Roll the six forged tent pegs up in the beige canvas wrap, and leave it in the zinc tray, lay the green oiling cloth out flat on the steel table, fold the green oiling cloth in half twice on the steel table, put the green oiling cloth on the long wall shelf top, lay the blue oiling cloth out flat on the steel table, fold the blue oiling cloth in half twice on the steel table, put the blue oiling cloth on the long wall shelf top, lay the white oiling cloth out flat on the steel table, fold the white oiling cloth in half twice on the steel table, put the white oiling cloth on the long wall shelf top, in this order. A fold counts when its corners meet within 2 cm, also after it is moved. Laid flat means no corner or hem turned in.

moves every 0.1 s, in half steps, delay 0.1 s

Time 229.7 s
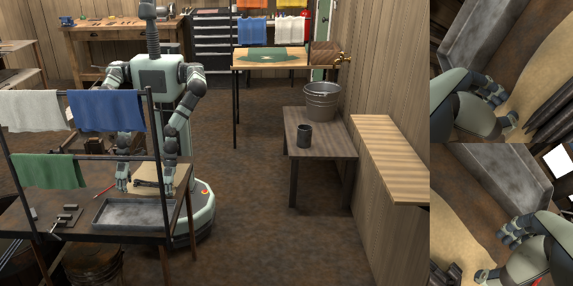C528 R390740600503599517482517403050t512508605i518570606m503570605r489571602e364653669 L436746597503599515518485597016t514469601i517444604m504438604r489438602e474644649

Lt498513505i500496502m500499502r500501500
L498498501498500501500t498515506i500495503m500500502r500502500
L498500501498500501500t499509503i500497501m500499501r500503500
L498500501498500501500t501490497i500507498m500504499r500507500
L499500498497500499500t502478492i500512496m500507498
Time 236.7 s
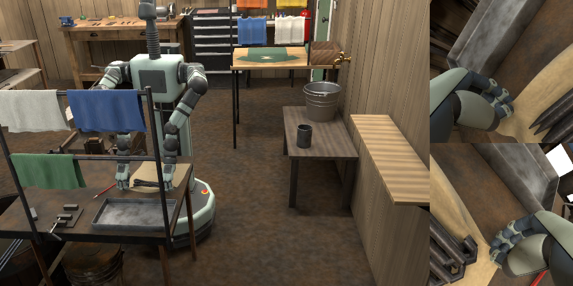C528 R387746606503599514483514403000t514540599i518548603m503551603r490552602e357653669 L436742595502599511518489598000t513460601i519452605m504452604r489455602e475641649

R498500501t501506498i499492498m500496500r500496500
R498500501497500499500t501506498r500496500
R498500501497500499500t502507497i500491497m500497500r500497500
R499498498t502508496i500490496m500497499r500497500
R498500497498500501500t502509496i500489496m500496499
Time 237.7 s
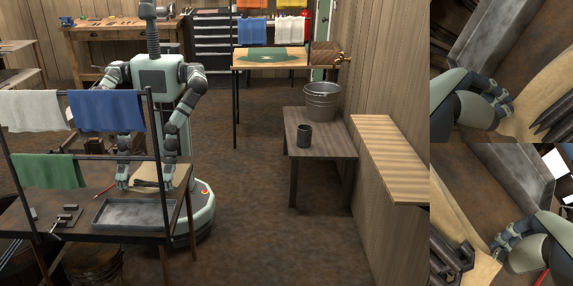C528 R387746604502599510483510402000t512539601i518546604m503546604r489544603e357654669 L436742595502599511518489598000t513460601i519452605m504452604r489455602e475641649

Rt501500502i500498501m500497501r500496500
Rt501503501i500497501m500496501
Rt501504500i500496500m500496500
Rt501506499i500495499m500495500
Rt501508497m501498499
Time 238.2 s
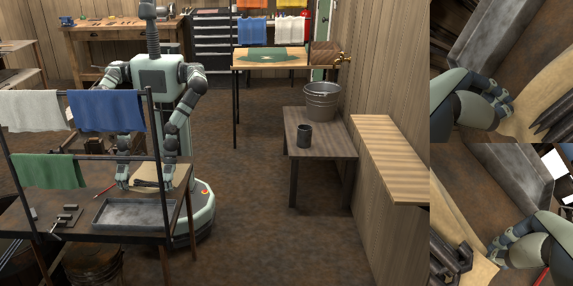C528 R387746604502599510482510402000t512535605i518543606m503541605r489539603e357654669 L436742595502599511518489598000t513460601i519452605m504452604r489455602e475641649

Rt502518493i499490496m501496498
Rt503527488i498485493m501494496
Rt504527487i497484492
Ri497485493m501493496
hold
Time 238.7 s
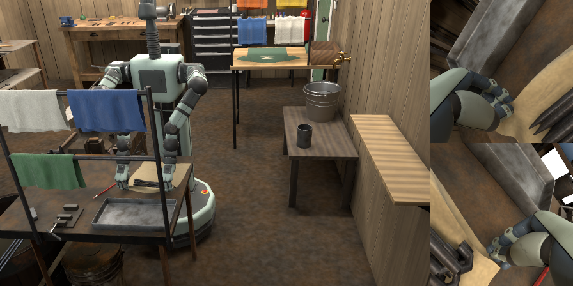C528 R387746604502599510482510402000t512541604i519541605m504540605r489539603e357654669 L436742595502599511518489598000t513460601i519452605m504452604r489455602e475641649

hold
R499498503
Ri496486493
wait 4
R499496503
R498492501
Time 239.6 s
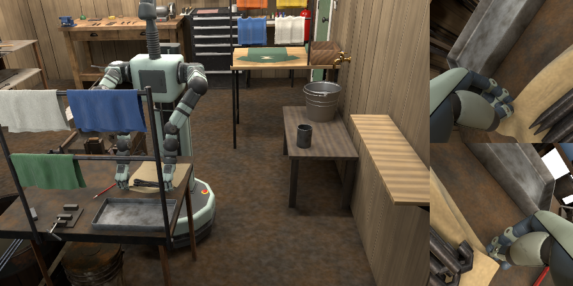C528 R387746604502599510483510402000t513541604i519541605m506540605r489539603e357654669 L436742595502599511518489598000t513460601i519452605m504452604r489455602e475641649

R498486501
R498482501
R498480501
R498480501t503523488
R498484501t502516492i497490495m498495497r500502500
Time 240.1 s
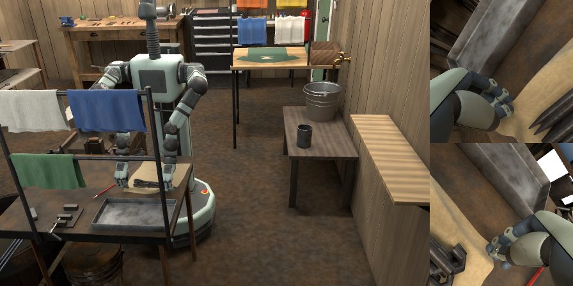C528 R387742604502599510483510402000t513541604i519541605m506540605r489539603e357651669 L436742595502599511518489598000t513460601i519452605m504452604r489455602e475641649

R499490503t500505498i498495498m497499499r500503500
R499494503t500492500i500505501m498505501r500506499
R499494503t500494500i502500500m498504501r500504500
Rt500491500i501504500m499507501r500506500
R499496503t499495500i501500500m499503501r500502500
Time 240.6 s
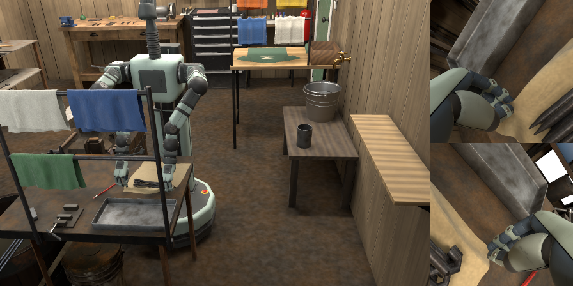C528 R387741604502599510483510402000t512536604i518545606m503544606r489544602e356650669 L436742595502599511518489598000t513460601i519452605m504452604r489455602e475641649

R498496505t500495500i500504500m500504500r500504500
Ri500502500r500502500
R498496505t501495500i499505499m500505499r500505500
Rt501498501i499502500m500502500r500502500
R500496504t501496501i499504500m501504500r500505500
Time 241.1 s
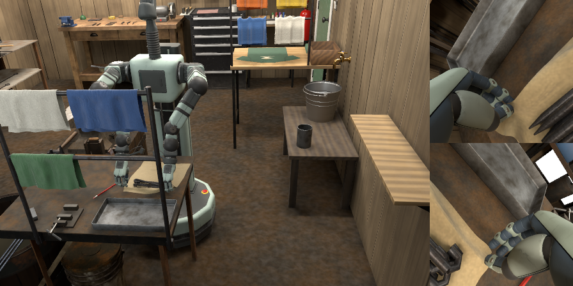C528 R387740604502599510483510402010t512528604i518550606m502550605r489550602e356649669 L436742595502599511518489598000t513460601i519452605m504452604r489455602e475641649

R501498506t500498501i500502500m501502500r500503500
R499498507t500495500i500505499m501505499r500506500
Rt500499500i500500499m500500499r500501500
Rt500497500i500503500m500503500r500503500
R500498504t500495500i500506501m500505501r500505500
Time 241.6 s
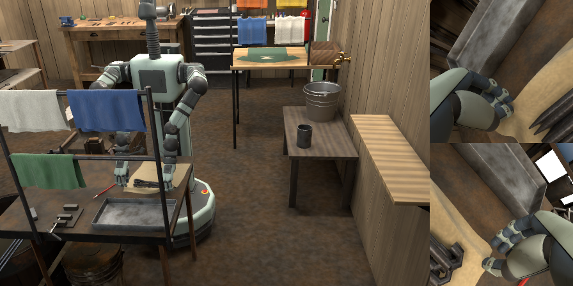C528 R387740605502599510483510402017t512524605i518554605m503554605r489555602e355649669 L436742595502599511518489598000t513460601i519452605m504452604r489455602e475641649

Rt500492500i500509501m500509501r500508500
Ri500507500m500507500
hold
hold
hold
hold
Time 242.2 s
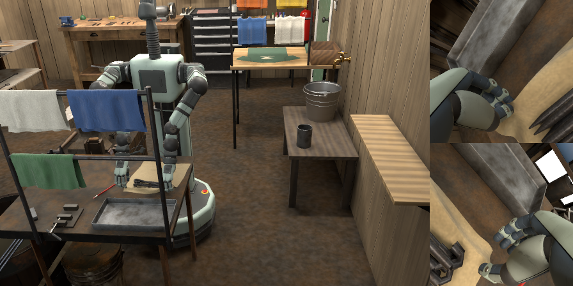C528 R387740605502599510483510402034t512517605i518563606m503563605r489563602e355648669 L436742595502599511518489598000t513460601i519452605m504452604r489455602e475641649

hold
R498498501 L500496504
R497496499 L498492505497500499500
R499494498 L500486509494500501500
R498492497 L501482513492500502500
R499490494 L503482517489500501500
R498488492 L502482520488500502500
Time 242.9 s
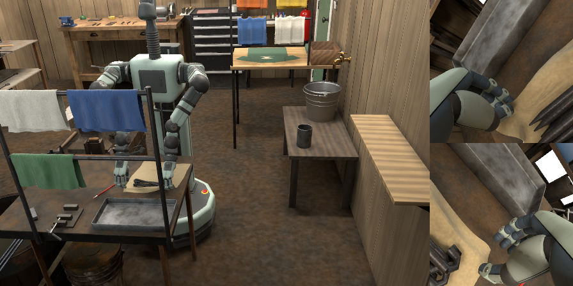C528 R387738604502599510483510402034t512517605i518563606m503563605r489563602e356648669 L436739597501600505518495598000t513460601i519452605m504452604r489455602e478638650

R499488494 L501486522486500503500m500505498
R497488495 L502488524483500503500
R497486495 L504490528480500502500
R498486497 L503492530479500503500
R498488497494496501500 L503498530480502505500
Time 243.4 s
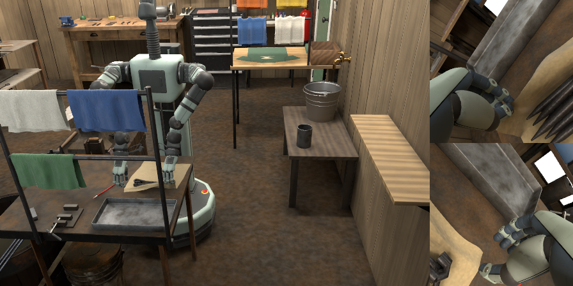C528 R387736602502599510483510402034t512517605i518563606m503563605r489563602e356647669 L437737602499600491518509598000t513460601i519452605m504452604r489455602e482636651

R499490498489490501500 L504502528481502504500
R497492499487490501500 L505504525485500502500
R498492501488492500500 L503506521488500502500
R498494501491494500500 L500506516492500502500
R498496501 L501504511496500500500
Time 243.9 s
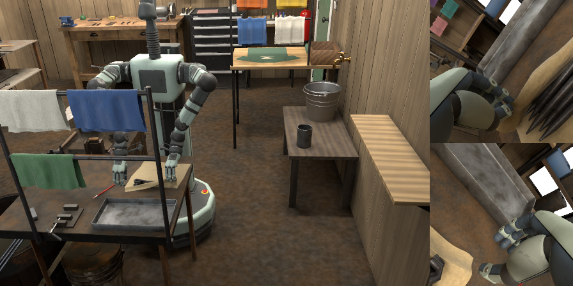C528 R386734601500600501490501401034t512517605i518563606m503563605r489563602e353644669 L438738608496597476518524595000t513460601i519452605m504452604r489455602e485639652

R500498500498498501500 L499500507497500499500
hold
hold
hold
R498498504
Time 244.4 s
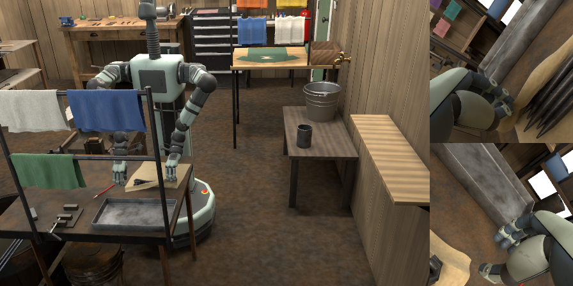C528 R387734600500600500491500400034t512517605i518563606m503563605r489563602e353644669 L438738609496597475518525595000t513460601i519452605m504452604r489455602e485639652

R494498506 L497498502 B500500501
R489498509500502500500 L490498503500502500500 B501500504
R484498512500504500500 L484498504500504500500 B503500509
R477498516500506500500 L478498506500504500500 B505500512
R470500517500506500500 L472500507500506500500 B505500515
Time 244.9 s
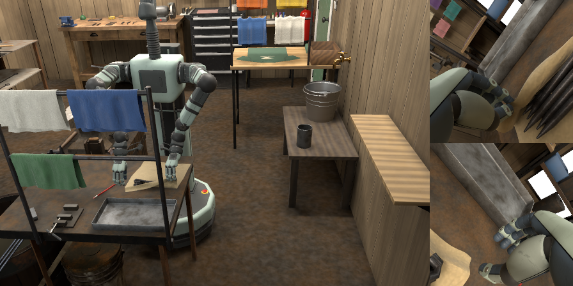C528 R386733601500600500490500400034t512517605i518563606m503563605r489563602e352643667 L438738609496597475518525595000t513460601i519452605m504452604r489455602e485639652

R465500520500506500500 L465500508500508500500 B506500518
R461498524500508500500 L465498511500508500500 B507500520
R460496527500508500500 L463498512500508500500 B507500521
R457498526500508500500 L460498511500508500500e480510493 B507500522
R457498526500508500500e463498507 L462498510500508500500e483510494 B507500522
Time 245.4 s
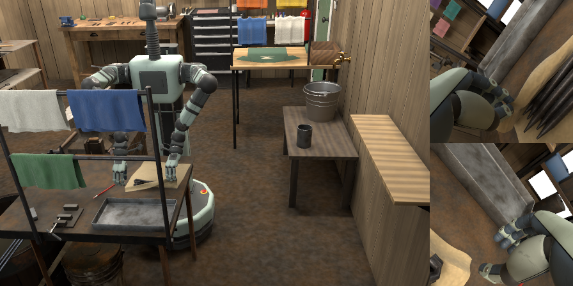C528 R387733600500600500491500400034t512517605i518563606m503563605r489563602e349640660 L438738609496597475517525595000t513460601i519452605m504452604r489455602e487640652

R459498525500508500500 L464498509500508500500e483510494 B507500521
R463500523500508500500 L465498508498508501500e480508493 B507500519
R468498520500508500500 L470498508498508501500 B506500517
R473500518500506500500 L473498509500506500500 B505500515
R478498515500504500500 L479498507500504500500 B504500512
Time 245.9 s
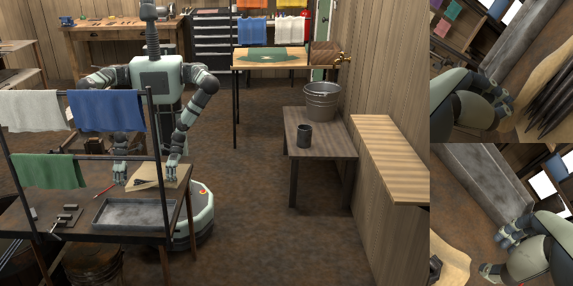C528 R387734600500600500491500400034t512517605i518563606m503563605r489563602e346639654 L438738609496597475517526595000t513460601i519452605m504452604r489455602e488641652

R484498512 L485498506 B503500509
R491498508500502500500 L492498502500502500500 B501500505
hold
L501498502
hold
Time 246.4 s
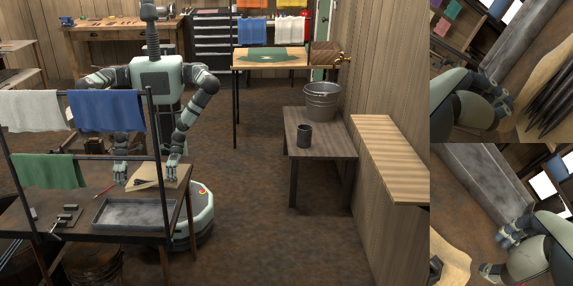C528 R387733600500600500491500400034t512517605i518563606m503563605r489563602e346638653 L439738609496597475517526595000t513460601i519452605m504452604r489455602e489641652

hold
hold
hold
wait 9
R503498501502500499500t500499500r500501500 L499498503500502500500
R508498498504498500500 L498498501502506499500
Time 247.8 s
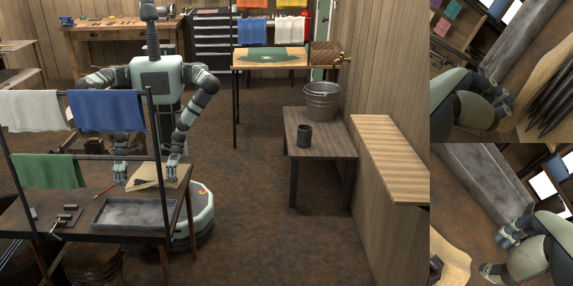C528 R387733600500600500491500400034t512517605i518563606m503563605r489563602e346638653 L439738609496597475518526595000t513460601i519452605m504452604r489455602e489641652

R516500496512496500500t500498500i500501500m500501500r500502500 L498498501503510501500
R524500493516496500500r500501500 L500500500504516500500
R529500490518496499500t501497500i500502500m500503500r500502500 L500500500504520500500
R533502493522494499500t501499500i500501500m500501500r500501500 L500498500506522499500
R534506495525492500500t500498500i500502500m500502500r500502500 L501498502506520499500
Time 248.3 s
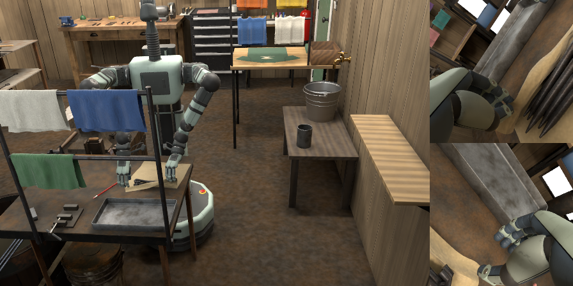C528 R394734598500599516495516401038t513514605i518564606m503565605r489565602e353640651 L438738609493598480532521592000t513460601i519452605m504452604r489455602e489638653

R535508496523492501500t500499500 L501496502503518498500
R533510497523492501500t500497500i500503500m500502500r500502500 L499498503502516499500
R531512501523492501500t500499500i500501500m500501500r500501500 L499500503502514499500
R527514503521494500500t500498500i500502500m500502500r500502500 L500500500502512499500
R524514502516494500500 L500498500502510499500
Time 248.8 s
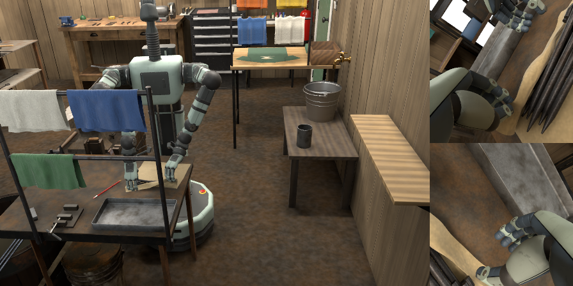C528 R402737598499593537502537407043t513512605i518567606m503567605r489567602e367646650 L438738609491598483545519587000t513460601i519452605m504452604r489455602e490636653

R517510502511496499500 L499498503502506499500
R509504504506498499500 L499498503502504499500
R502500503
hold
R499498503500500500500
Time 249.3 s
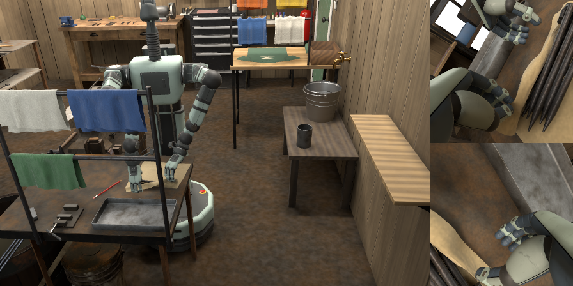C528 R405739598498591542504542409045t512511605i518568606m503568605r489568602e372649651 L438738609491598485548517586000t513460601i519452605m504452604r489455602e490636653

hold
hold
R500500504
R501504506
R505506509
R509508511
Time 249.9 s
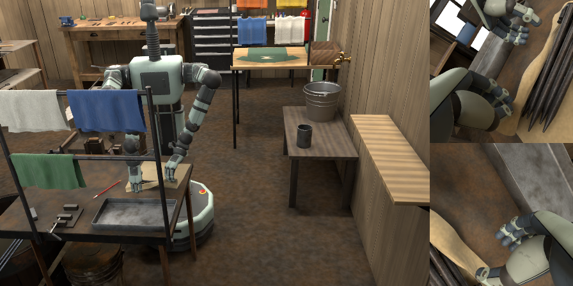C528 R405739599498591542504542409045t512511605i518568606m503568605r489568602e372649651 L438738609491598485548518586000t513460601i519452605m504452604r489455602e490636653

R512510514
R514510513
R513508515
R512506516501500502500
R513504518
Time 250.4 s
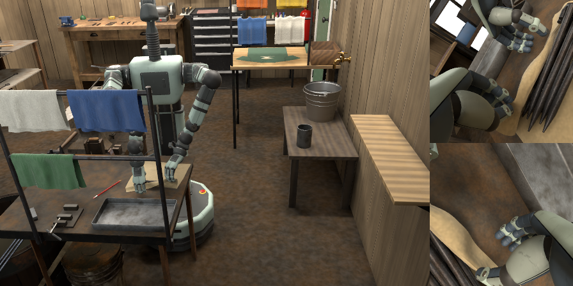C528 R409742602498591542504542409045t512511605i518568606m503568605r489568602e374650651 L438738609491598485548517586000t513460601i519452605m504452604r489455602e490636653

R514504520500500500500
R510502522
R506500522
R503500526
R502500529
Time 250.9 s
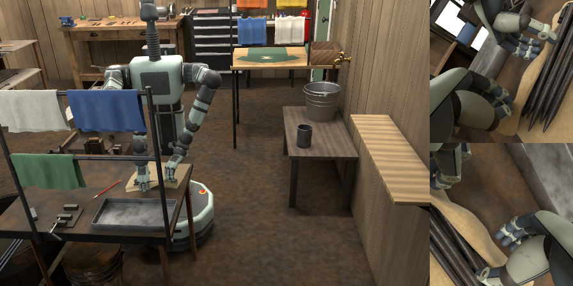C528 R412743606498591542504543410045t512511605i518568606m503568605r489568602e374650651 L438738609491598485548518586000t513460601i519452605m504452604r489455602e490636653

R499498523
R497496515
R490496510
R482496508
R478494506
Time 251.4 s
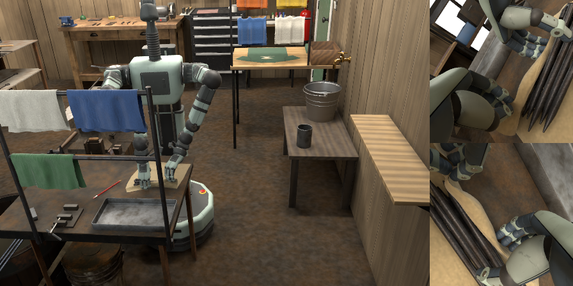C528 R412743611498591542504543410045t512511605i518568606m503568605r489568602e371648650 L438738609491598485548518586000t513460601i519452605m504452604r489455602e490636653

R478494506
R481494504
R488496502
R493498504
hold
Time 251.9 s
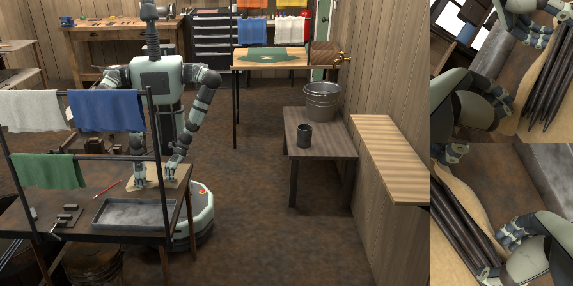C528 R407742611498591542504542410045t512511605i518568606m503568605r489568602e366646650 L438738609491598485548517586000t513460601i519452605m504452604r489455602e490636653

hold
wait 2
R501496502t500501500i500498500m500498500r500499500
R500492500t500505500m500499500r500495500e497508499
R500490500t500502500i500499500m500499500r500499500e497506499
R497492499t500503500i500498500m500499500r500497500
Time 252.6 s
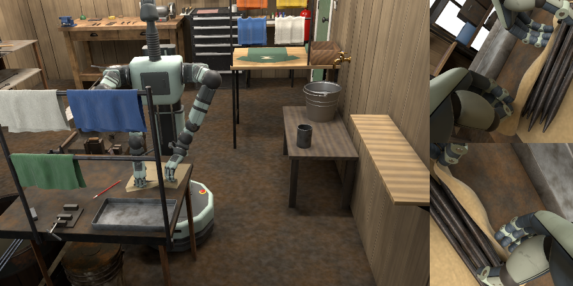C528 R407741611498591542504543410041t513513605i518566606m503567605r489566602e366646650 L438738609491598485548518586000t513460601i519452605m504452604r489455602e490636653

R499492498t501510498i499494499m500496499r500495500
R500494496t500503500i500497500m500497500r500497500
R498494492t500503500i500495500m500495500r500496500
R497496490t499502500i500496500m500496500r500496500
R497496490t500503500i500495500m500495500r500495500
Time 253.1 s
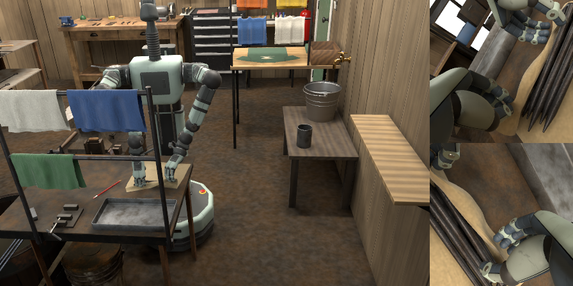C528 R407740610498590543504543410030t513519604i518561605m503562605r489561602e366646650 L438738609491598485548517586000t513460601i519452605m504452604r489455602e490636653

R499500494t500503500i500496500m500495500r500496500
R500502496t500503500i500495500m500496500r500496500
R498504497t500503500i500497500m500496500
R499504498t500505499i500497499m500499500r500498500
Rt500499500i500499500
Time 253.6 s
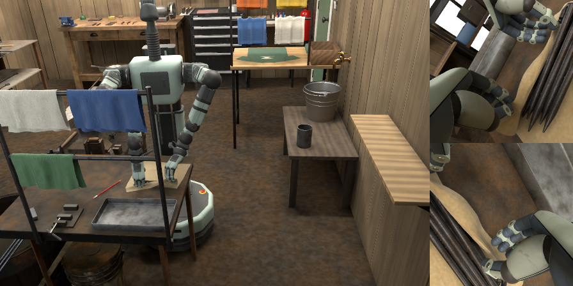C528 R407741607498590543504543410019t513523604i518554605m503556605r489555602e367647650 L438738609491598485548517586000t513460601i519452605m504452604r489455602e490636653

R498502501t500499500
R498500501t501508498i500495499m500497499
Rt500500501i500500501m500499500
Rt500502500i500499500
Rt500509497i500495498m500497499
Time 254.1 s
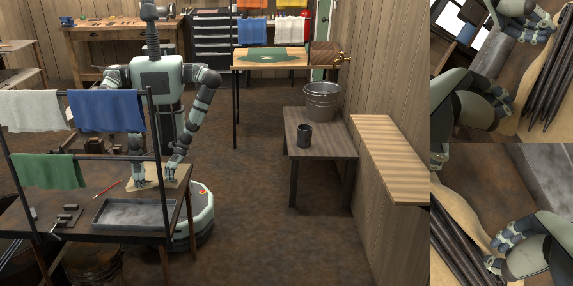C528 R407741607498590543504543410015t513526604i518552605m503555605r489554602e368647650 L438738609491598485548517586000t513460601i519452605m504452604r489455602e490636653

Rt500499501i500501500m500499501
R499500503t500496501m500500501
R499504503
R499508503499500498500
R498510501
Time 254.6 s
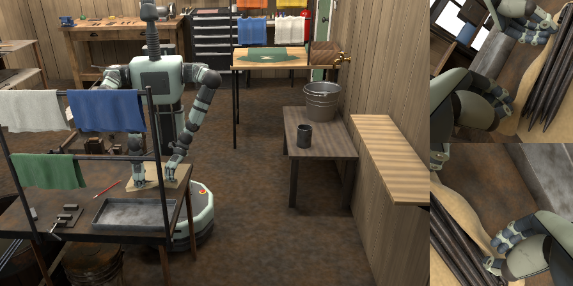C528 R407742607498591542504542410016t513525604i518553605m503554606r489554602e368648650 L438738609491598485548518586000t513460601i519452605m504452604r489455602e490636653

R499514503
R500518504t500501500
R501510502
R499504503t500502500i500499500m500498500r500498500
R498500505496500500500t500503499i500498499m500498499r500495500
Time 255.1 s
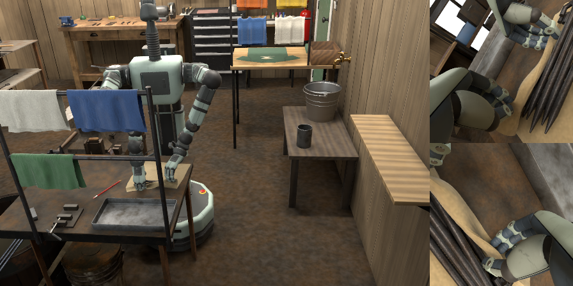C528 R407745607498591542504542409016t513525604i518553605m503553606r489554602e369650650 L438738609491598485548517586000t513460601i519452605m504452604r489455602e490636653

R498498505493502499500t500509498i500495499m500497499r500493500
R498498505493502499500t500502500i500498500m500498500r500499500
R501498506493502499500t500505499i500498500m500498500r500498500
R501498506493502499500t501513495i499493497m500495498r500497500
R499500507493502499500t503521491i499487495m500493497r500496500
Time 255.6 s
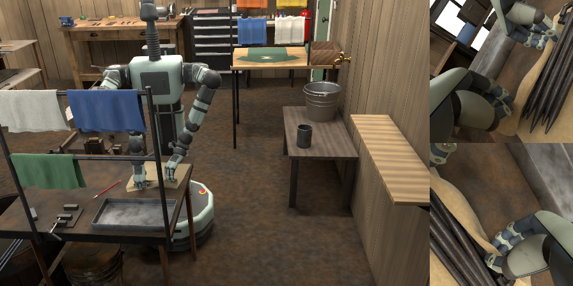C528 R408745608499593536503536407002t513534602i517547604m503549604r489548602e366649650 L438738609491598485548517586000t513460601i519452605m504452604r489455602e490636653

R498500505493502499500
R499500503493502499500
R498502501493502499500t502517492m501495498r500498500
R498502501493502499500i500488495
Rm500494498
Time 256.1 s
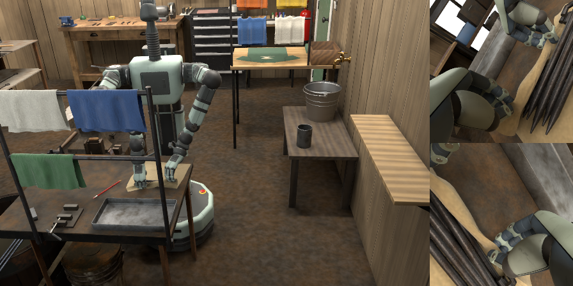C528 R408745608500595531502531405000t513536602i517548604m504547604r489545602e365649650 L438738609491598485548517586000t513460601i519452605m504452604r489455602e490636653

R498498501497500499500t502517492r500499500
hold
Rt502518492i499487495r500499500
hold
Rm501494498
R499500503t502519491i499486495r500499500
Rm501493497
Ri499486494r500498500
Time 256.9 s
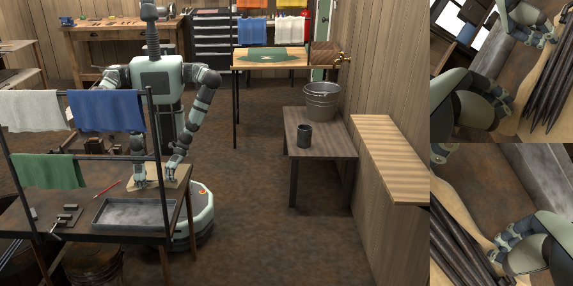C528 R408745607500596529502529404000t513535603i517547605m504546605r489543602e364648650 L438738609491598485548517586000t513460601i519452605m504452604r489455602e490636653

Rt502520490m500493497
Ri500486494
hold
hold
hold
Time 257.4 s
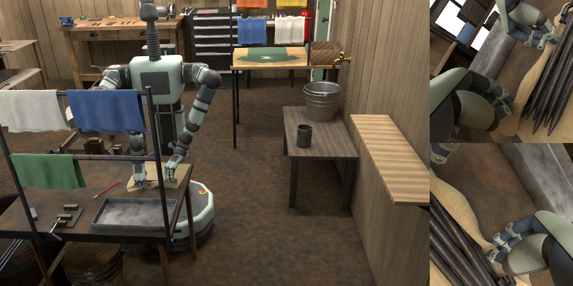C528 R408745607500596529502529404000t514535603i519546605m503546605r489541603e364648650 L438738609491598485548517586000t513460601i519452605m504452604r489455602e490636653

hold
hold
hold
hold
hold
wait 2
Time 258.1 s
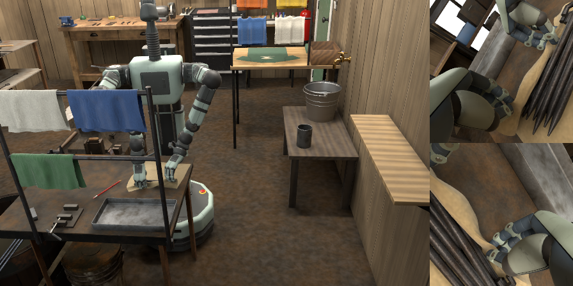C528 R408745607500596529502529404000t514535603i519546605m503546605r489541603e364648650 L438738609491598485548517586000t513460601i519452605m504452604r489455602e490636653

hold
hold
hold
hold
hold
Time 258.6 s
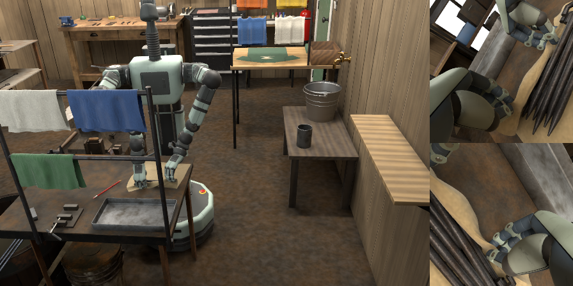C528 R408745607500596529502529404000t514535603i519546605m503546605r489541602e364648650 L438738609491598485548517586000t513460601i519452605m504452604r489455602e490636653

hold
R499496503
R499494503498500501500
R499490503496498500500 L501496502
R499486503493496499500 L501494502500502500500
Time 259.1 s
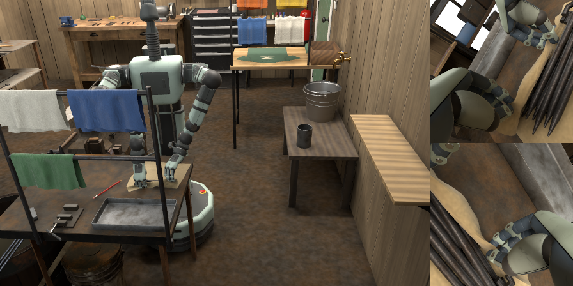C528 R408745608500596528502528404000t514535603i520546605m503546605r489541602e364648650 L438738609491598485548517586000t513460601i519452605m504452604r489455602e490636653

R498482504493498499500 L499492503
R498480505493498499500 L500492504500502500500
R499480507490496499500 L500492504500502500500
R499480507490496499500 L501492506500502500500
R499482507490496499500 L499492507500502500500
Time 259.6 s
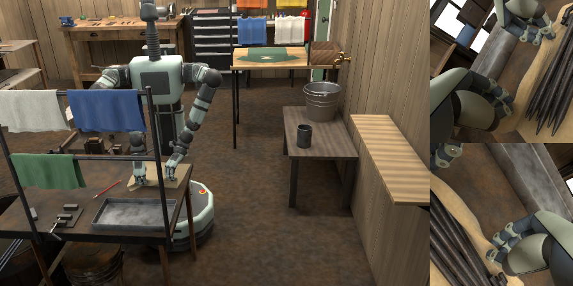C528 R407740608500598520505520402000t514535603i520546605m503546605r489541603e361643650 L439736609491598485550517585000t513460601i519452605m504452604r489455602e491634654

R501482511490496499500 L500490509500504500500
R501482513490496499500 L501490511
R501482518490496499500 L502492512500502500500
R502486520491496500500 L503494514500502500500
R501488518491496500500 L503494514
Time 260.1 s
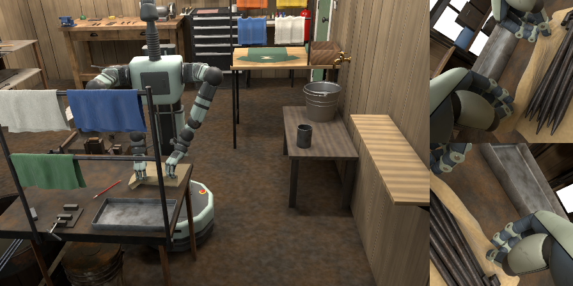C528 R408736611500599511509511401000t514535603i520546605m503546605r489541602e358640651 L439735612491598485552517584000t513460601i519452605m504452604r489455602e493632655

R501492518490498499500 L503496514498502501500
R501494518490498499500 L503498517
R502494520490500499500 L503500517
R503494521490500499500 L504500519498500501500
R503496521491500500500 L504500519497500502500
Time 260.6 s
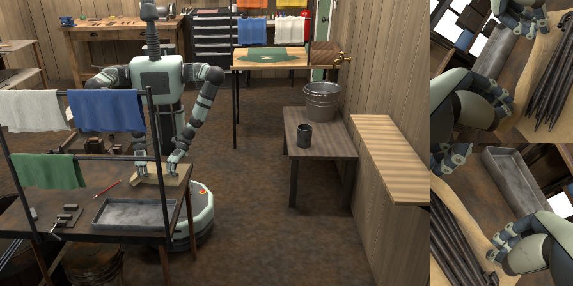C528 R409735616501600502510502401000t514535603i520546605m503546605r489541602e358638651 L440734615490598484552519583000t513460601i519452605m504452604r489455602e495632656

R503496521491500500500 L505500520
R502496520492500498500 L504502519498500501500
R501496518493500499500 L504502516
R501498513496500500500 L501502513
R500500509497500499500 L500500509
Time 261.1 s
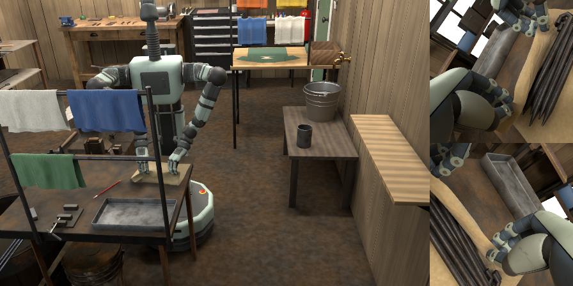C528 R410734620501600496511496401000t514535603i520546605m503546605r489541602e359638651 L441735619489598483552520583000t513460601i519452605m504452604r489455602e497633656

L501500506498500501500
hold
R499498503
hold
L498498501
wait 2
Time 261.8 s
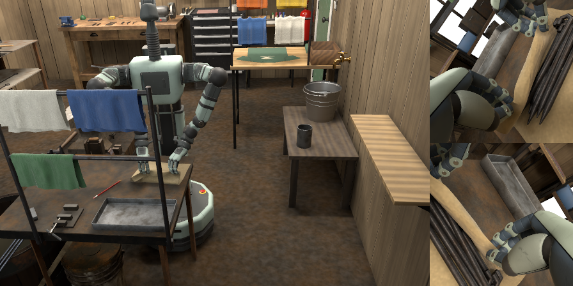C528 R410734620501600495510495401000t514535603i520546605m503546605r489541602e360638651 L441735620488598482552521583000t513460601i519452605m504452604r489455602e497634656

Re493508499
Re476528498
Re460550498
R499500503e454566501
Re456572504
